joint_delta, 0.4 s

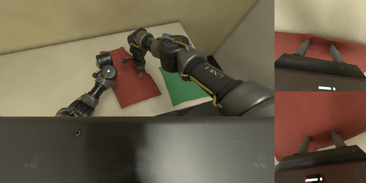R joints 69 -16 -108 25 -67 1 24, 575 -7 176, 0 0 -100, 94 34 0, 70. L joints 22 2 -32 83 52 -106 89, 509 168 176, 1 0 -100, 94 35 1, 69. Torso joints 826. Base. Head 0 66. Camera 108 0 878, 41 0 -91, 0 -100 0

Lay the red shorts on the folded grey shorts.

R504509511522495487508500 L501502497503500495502501 B500500500 E501500
